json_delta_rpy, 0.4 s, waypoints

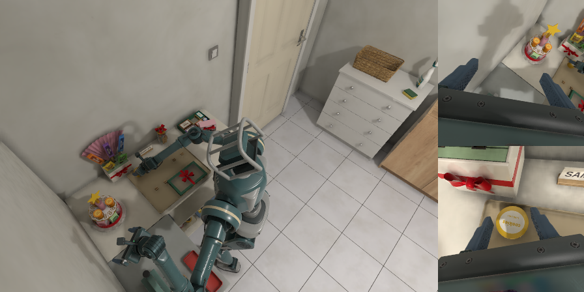R 683 -17 51, 65 -3 -76, -5 -100 0, 67. L 354 481 435, 74 3 -67, 5 -100 0, 110. Base. Camera -77 654 1494, 19 -57 -80, -94 -34 2

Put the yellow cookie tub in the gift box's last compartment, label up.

{"right": {"position": {"x": 0.3, "y": -0.2, "z": 7.0}, "grip": 0.50}, "left": {"position": {"x": 0.0, "y": 0.0, "z": -0.1}}, "base": {"forward": -0.1, "left": -0.2, "turn_left": 0.0}}
